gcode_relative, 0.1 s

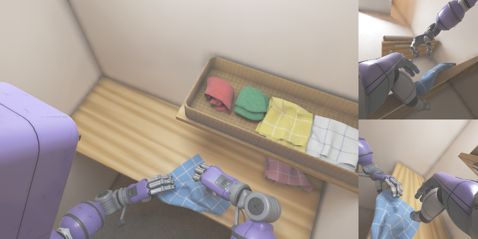R 406 -140 924, 10 36 -93, 25 89 37, 33, tips 15 23 124, 21 71 125, 4 71 125, -13 71 122. L 366 -21 796, 59 -69 -41, -26 31 -91, 75, tips 15 -2 124, 21 -92 125, 4 -92 125, -13 -92 122. Base. Camera 183 -213 1748, 42 26 -87, 44 -90 -5

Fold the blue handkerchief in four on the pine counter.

T1 G91 G1 X0.0 Y0.0 Z0.0 A0.0 B0.0 C0.0 S33.0
T2 G91 G1 X-2.6 Y0.2 Z0.8 A0.0 B0.0 C0.0 S67.4
